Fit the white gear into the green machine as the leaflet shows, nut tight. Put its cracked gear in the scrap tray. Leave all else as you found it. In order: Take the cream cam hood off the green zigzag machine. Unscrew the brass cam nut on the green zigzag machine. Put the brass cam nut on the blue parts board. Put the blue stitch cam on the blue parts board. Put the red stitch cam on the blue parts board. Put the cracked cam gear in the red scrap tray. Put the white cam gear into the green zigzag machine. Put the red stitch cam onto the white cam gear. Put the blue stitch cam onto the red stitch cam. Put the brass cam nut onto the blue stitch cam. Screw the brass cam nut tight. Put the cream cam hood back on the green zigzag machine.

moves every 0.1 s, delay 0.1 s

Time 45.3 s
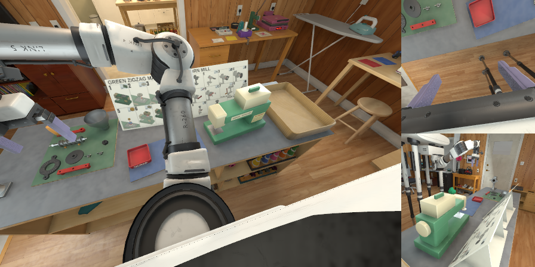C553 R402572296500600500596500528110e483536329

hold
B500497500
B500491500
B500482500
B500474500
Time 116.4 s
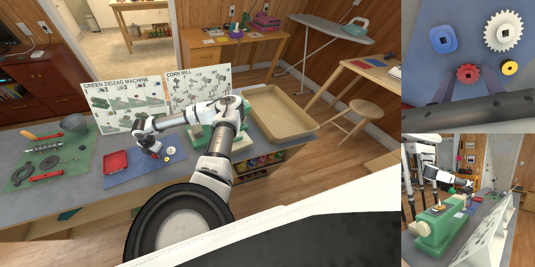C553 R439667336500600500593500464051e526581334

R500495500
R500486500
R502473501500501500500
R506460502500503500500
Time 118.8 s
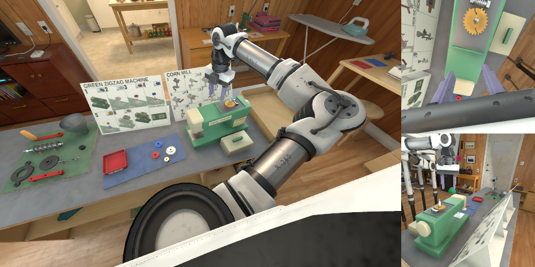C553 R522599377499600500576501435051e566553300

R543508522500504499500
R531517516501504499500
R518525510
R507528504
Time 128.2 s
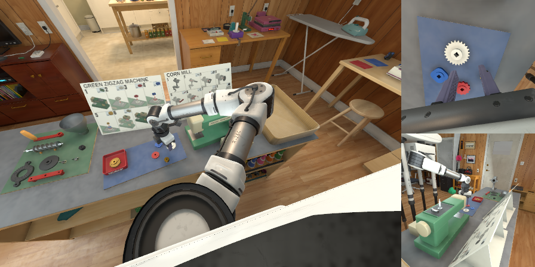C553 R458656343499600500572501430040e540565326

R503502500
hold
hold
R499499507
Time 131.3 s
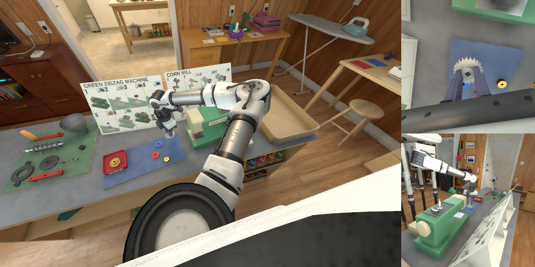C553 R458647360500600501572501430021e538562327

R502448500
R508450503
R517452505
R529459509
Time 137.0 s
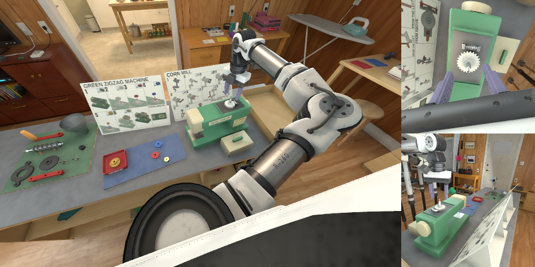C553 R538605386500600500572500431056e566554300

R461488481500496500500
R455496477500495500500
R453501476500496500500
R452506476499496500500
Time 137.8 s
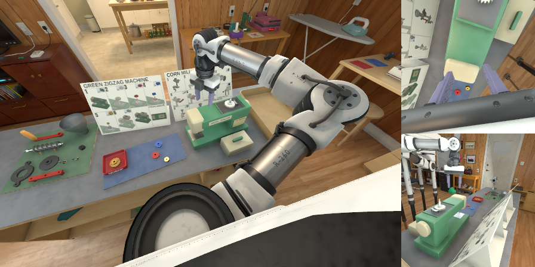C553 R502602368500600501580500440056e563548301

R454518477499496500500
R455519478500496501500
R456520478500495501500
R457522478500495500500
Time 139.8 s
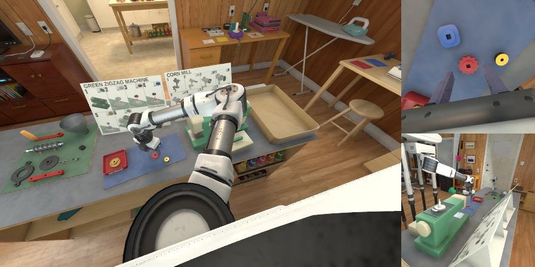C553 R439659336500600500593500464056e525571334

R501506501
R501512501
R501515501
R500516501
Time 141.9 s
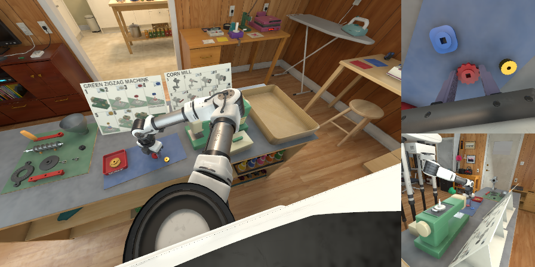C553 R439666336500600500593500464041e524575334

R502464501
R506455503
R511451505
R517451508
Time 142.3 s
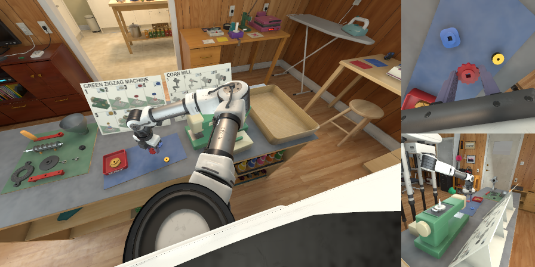C553 R441652337499600500593501464041e527566333

R522453510
R527457513
R531461516
R535465518
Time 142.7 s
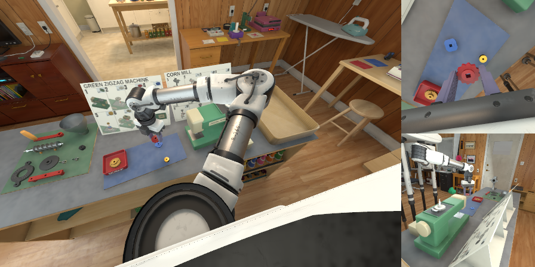C553 R450631341499600500593501464041e538555326

R539469519
R541472521
R542475522
R543479522
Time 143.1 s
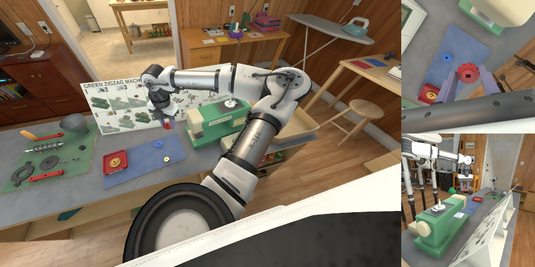C553 R466617350499600500593501464041e550550316

R544482522
R545484522
R546486523
R547488524
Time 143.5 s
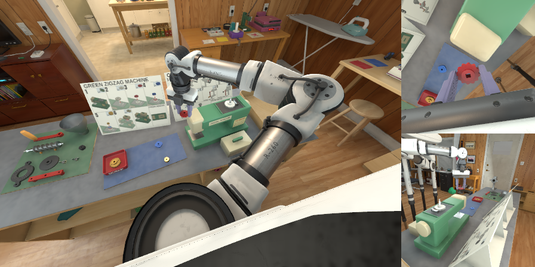C553 R485609359499600499593501464041e559549307

R547490524
R547492524
R547493524
R548495523
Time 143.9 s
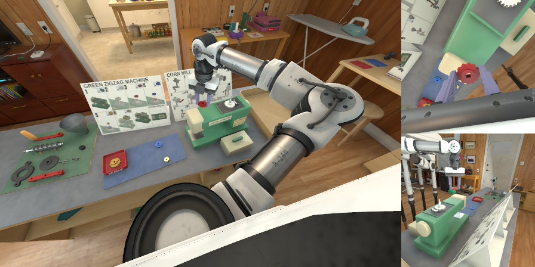C553 R506604370499600499593500464041e564550301

R547498524
R546500524501500499500
R545502523
R538504518
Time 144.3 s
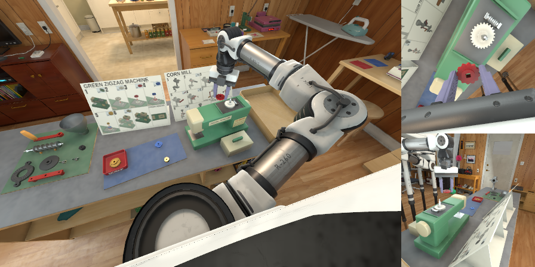C553 R527603380499600499593500464041e566553299

R526506513
R514505507
R505502503
hold
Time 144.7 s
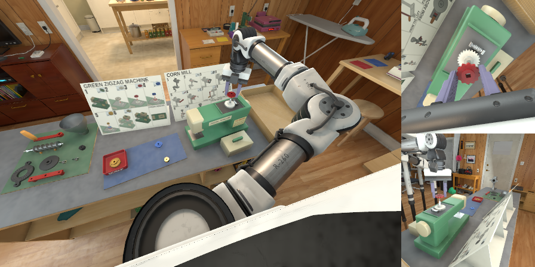C553 R539605386500600500593500464041e566555300

hold
hold
R500504500
R500508501
R500510501
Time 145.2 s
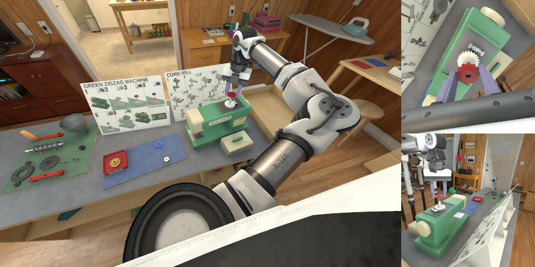C553 R539605386500600500593500464041e567555300

R500511500
R500512500
R500512500
R500512500
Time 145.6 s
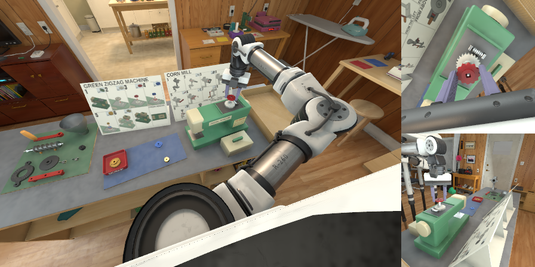C553 R539610386500600500593500464041e567558300

R500511500
R500510500
R500508500
hold
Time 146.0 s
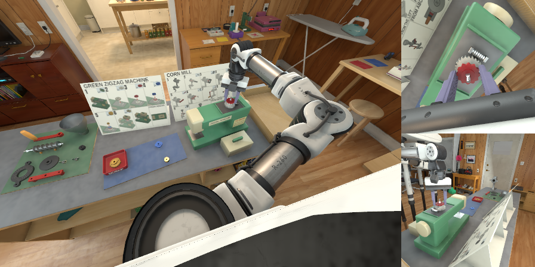C553 R539615386500600500593500464041e568560301

hold
R500502500500501500515
R500501500
R500501500500500500500
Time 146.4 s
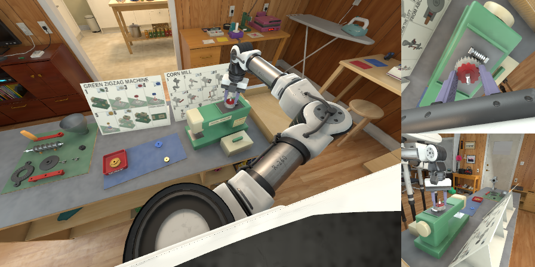C553 R539616386500600500593500463042e568560301

hold
R500498500
R500490500
R500482500
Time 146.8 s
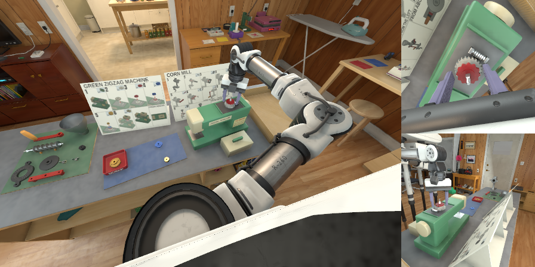C553 R539615386500600500593500463056e568560300

R500476500
R497475499
R487480495
R474488491
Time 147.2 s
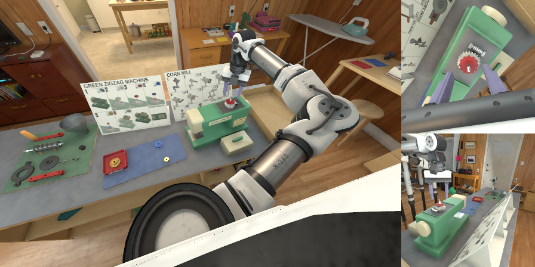C553 R538605386500600500593500463056e567556300

R461493487
R451496485
R447499483
R447502482
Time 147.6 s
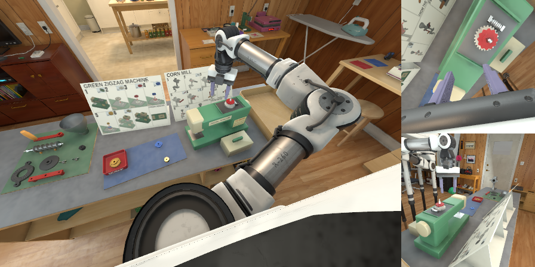C553 R520602380500600500593500463056e565553301

R447504482
R447505483
R447508483e484495515
R448511483
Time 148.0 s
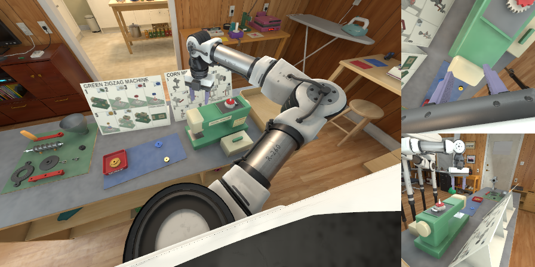C553 R497604372500600501593500463056e560551306

R449514483
R449516483
R450520483
R452523484
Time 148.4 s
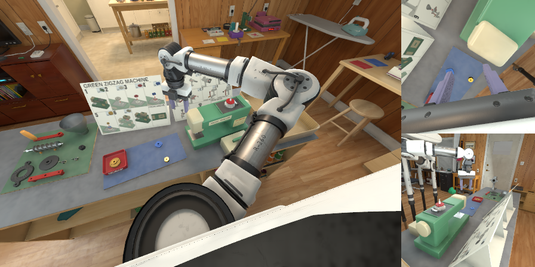C553 R474611365500600500593500463056e552550314

R454527485
R457531486
R460536487
R464540488
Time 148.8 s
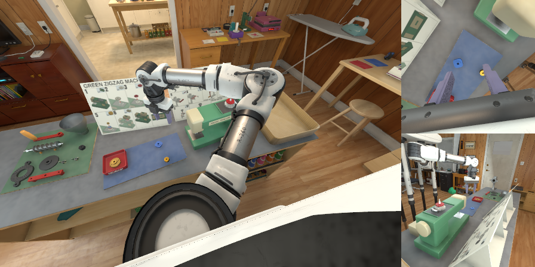C553 R455623359500600500593500463056e540554324

R470545490
R476549492
R482550495
R488548497
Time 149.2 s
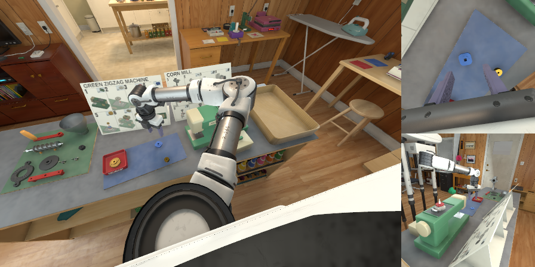C553 R443644354500600500593500463056e529563332

R494538498
R498526499
R500513500
R501503500500499500500
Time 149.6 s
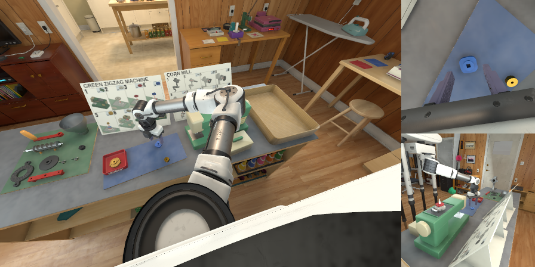C553 R440658354500600500593500463056e524572334

hold
hold
R500505501
R500511501
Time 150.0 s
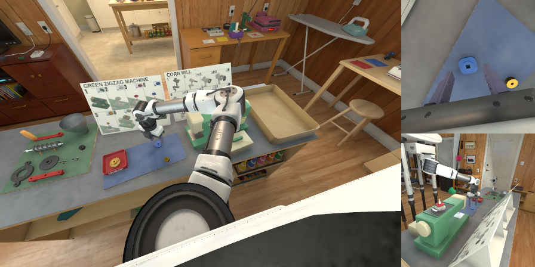C553 R440658354500600500593500464056e525573334

R500516500
R500516500
R500513500
R500510500
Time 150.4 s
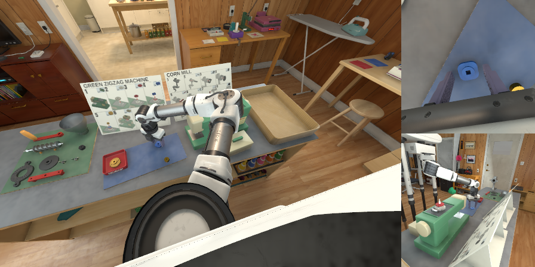C553 R440665354500600500593500464056e524576335

hold
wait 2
R500500500500500500460
R500500500500500500460
R500500500500500500460
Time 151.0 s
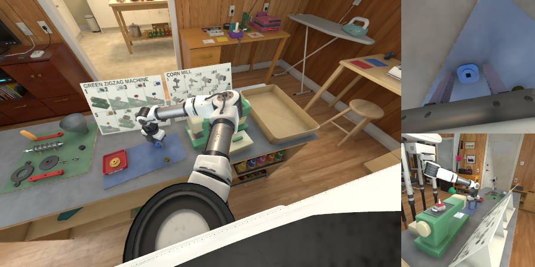C553 R440667354500600500593500464056e523577335

hold
R500500500500500500460
R500500500500500500490
R500495500500500500490
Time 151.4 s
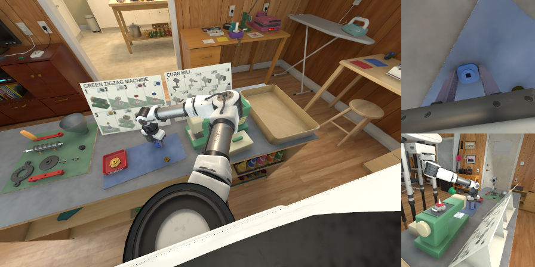C553 R440667354500600500593500464041e523577335

R500487500500500500490
R501475500
R503461501
R507452502
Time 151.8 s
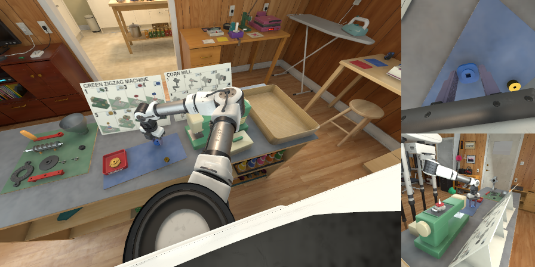C553 R441659354500600500593500464041e524574334

R513449504
R518450506
R524452508
R530456509
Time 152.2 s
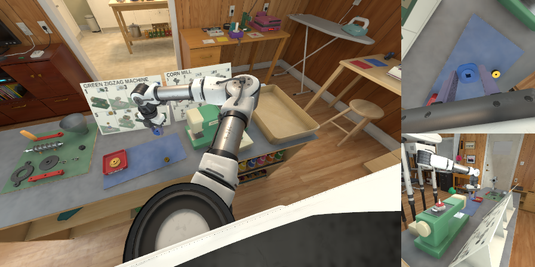C553 R447637356500600501593500464041e531562331

R535459511
R539464513
R542468514
R544472515
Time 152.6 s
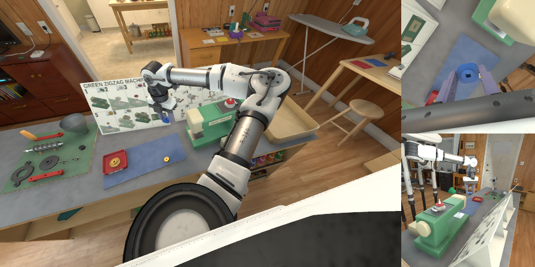C553 R463620361500600500593500464041e542553322

R546475516
R548479516
R550482516
R550484517
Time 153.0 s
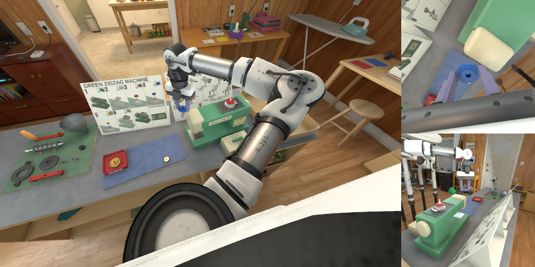C553 R483609368500600500593500464041e553550313

R551487517
R551490517
R552492517
R552494517
